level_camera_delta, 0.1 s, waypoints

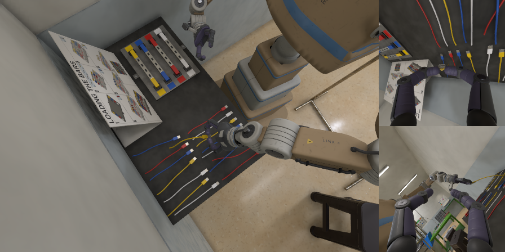R 66 657 455, 12 -43 -89, -45 78 -44, 35, tips 0 -26 146, 0 26 147. L 66 722 146, -47 86 19, 23 33 -92, 7, tips 0 13 130, 0 -11 131. Base. Camera 860, 0 97 25, 100 0 0

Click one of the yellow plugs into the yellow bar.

R505505472501500502501t500500500i500500500 L511470563527531508493t500491494i500515492 B500500500
